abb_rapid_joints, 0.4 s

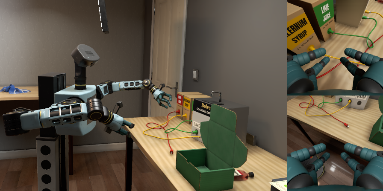R joints 90 123 -75 138 -43 56 -134, 352 -283 154, 51 64 -57, 78 -62 0, 33, tips 19 -25 109, 19 25 109, -19 21 131, -19 -21 131. L joints 119 92 -110 100 -63 47 -125, 551 400 138, 72 -43 -54, -54 -84 -6, 34, tips 19 25 110, 19 -25 109, -19 -21 131, -19 21 131. Torso joints 605. Base. Camera 507 -1488 546, -7 98 -18, 100 8 4
T_ROB_R: MoveAbsJ [89.5,123.0,-74.5,138.0,-43.3,55.9,-133.8], vmax, fine, tool0;
T_ROB_R: g_MoveTo 33.0;
T_ROB_R: Set_thumb [18.6,-24.6,109.2];
T_ROB_R: Set_index [18.6,24.7,109.4];
T_ROB_R: Set_middle [-18.6,21.4,130.7];
T_ROB_R: Set_ring [-18.6,-20.8,131.1];
T_ROB_L: MoveAbsJ [118.6,92.1,-110.1,100.2,-63.1,46.5,-125.3], vmax, fine, tool0;
T_ROB_L: g_MoveTo 33.5;
T_ROB_L: Set_thumb [18.6,25.0,109.6];
T_ROB_L: Set_index [18.6,-24.8,109.0];
T_ROB_L: Set_middle [-18.6,-21.4,131.4];
T_ROB_L: Set_ring [-18.6,20.7,131.1];
Set_torso [605.4];
Set_base [0.0,0.0,0.0];

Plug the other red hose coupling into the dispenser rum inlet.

T_ROB_R: Set_thumb [18.6,-24.2,108.9];
T_ROB_R: Set_index [18.6,24.9,108.7];
T_ROB_R: Set_ring [-18.6,-20.8,131.2];
T_ROB_L: MoveAbsJ [115.9,84.4,-109.9,91.7,-42.8,55.8,-147.5], vmax, fine, tool0;
T_ROB_L: g_MoveTo 33.3;
T_ROB_L: Set_thumb [18.6,25.0,109.7];
T_ROB_L: Set_index [18.6,-25.0,109.1];
